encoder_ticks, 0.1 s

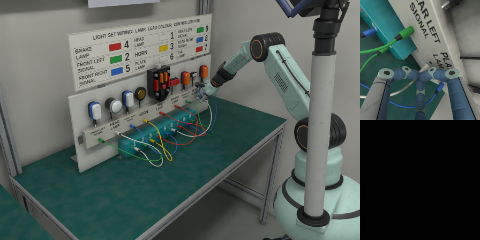R joints 29 41 79 49 22 -5, 653 -312 136, 62 -9 -78, 32 -88 35, 2, tips 0 -10 133, 6 3 129, -8 6 133. Torso joints 254. Base. Camera -205 989 774, 54 -71 -44, -79 -62 2
2381,2516,2949,2608,2293,1987,2,0,-10,133,6,3,129,-8,6,133,254,0,0,2048

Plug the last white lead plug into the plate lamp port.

2378,2523,2934,2592,2296,2006,0,0,-5,129,5,2,129,-1,0,127,254,0,0,2048
